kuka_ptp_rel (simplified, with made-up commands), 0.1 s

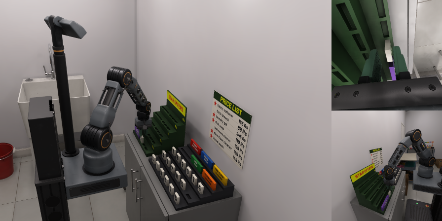R joints -42 32 110 1 37 -48, 382 290 99, 0 1 -100, -100 1 0, 25. Torso joints 523. Base. Camera -90 -1188 978, 35 84 -42, 93 -37 4

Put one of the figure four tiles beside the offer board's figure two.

PTP_REL {A1 2.46, A2 -2.34, A3 3.10, A4 0.00, A5 -0.76, A6 -2.47}
